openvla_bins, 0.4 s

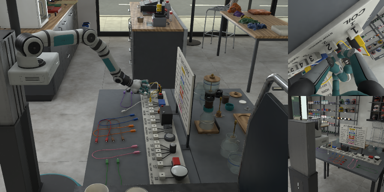R 33 -23 2257, 82 44 36, 54 -79 -29, 38, tips 0 28 99, 12 3 142, 16 21 108, -16 21 108, -11 3 140. Base. Camera 1022, 2 -90 -44

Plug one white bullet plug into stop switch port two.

127 130 128 128 108 120 62 128 128 128 128 128 128 128 128 128 128 128 128 128 128 128 128 128 128
